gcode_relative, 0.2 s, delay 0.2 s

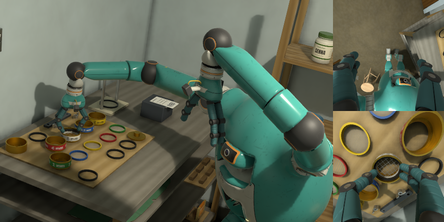R 441 -613 858, 0 -1 -100, 98 -21 0, 49, tips 0 -33 145, 12 32 147, -12 32 147. L 423 121 1205, 0 0 -100, 0 -100 0, 126, tips 0 75 145, 12 -74 147, -12 -74 147. Base. Camera 1266 1095 1774, -55 -74 -39, -83 54 15

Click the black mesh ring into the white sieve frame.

T1 G91 G1 X-3.3 Y0.3 Z3.0 A0.6 B1.5 C0.0 S34.8
T1 M100 (thumb) 0.0 12.9 -0.1
T1 M100 (index) 0.0 -13.0 -0.1
T1 M100 (middle) 0.0 -12.6 0.1
